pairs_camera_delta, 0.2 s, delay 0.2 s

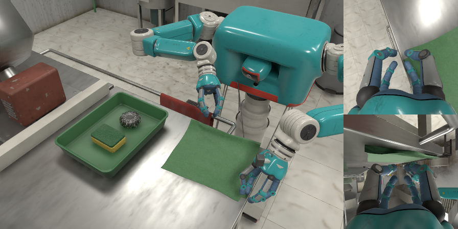R 128 -7 941, 6 96 -28, 69 -24 -68, 26, tips 0 -19 123, 20 0 123, 0 20 123, -20 0 123. L 203 208 745, -49 84 23, -87 -48 -10, 26, tips 0 20 123, 20 0 123, 0 -20 123, -20 0 123. Camera 672, 0 -76 -65

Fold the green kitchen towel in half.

R: position x=+13 y=+10 z=-17 rotation rx=-0.9 ry=-17.3 rz=+1.9 grip=+1 index index_x=+0 index_y=+0 index_z=+0 middle middle_x=+0 middle_y=+0 middle_z=+0 ring ring_x=+0 ring_y=+0 ring_z=+0 | L: position x=+0 y=+0 z=-1 rotation rx=-0.1 ry=-0.1 rz=+0.1 grip=+1 thumb thumb_x=+0 thumb_y=+0 thumb_z=+0 index index_x=+0 index_y=+0 index_z=+0 middle middle_x=+0 middle_y=+0 middle_z=+0 ring ring_x=+0 ring_y=+0 ring_z=+0
